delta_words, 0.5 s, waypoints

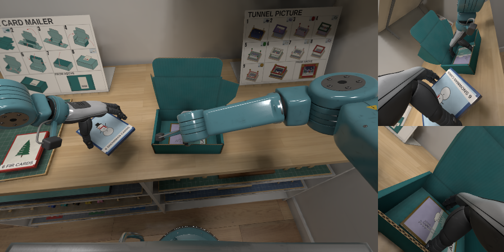R -10 512 331, -3 100 0, 0 0 100, 96, tips 17 -11 123, 21 113 120, 3 111 123. L -248 412 278, 0 100 0, -58 0 -81, 96, tips 18 11 123, 21 -113 120, 4 -105 124. Base. Head 0 54. Camera 538, 0 81 58, 100 0 0

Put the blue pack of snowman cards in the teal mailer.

R right 31 up 91 near 28 ccw 4 tipright 1t500501500i500500500m501500501 L right 4 up 1 ccw 1 close 5t499492502i500500500m501510501 B500500500
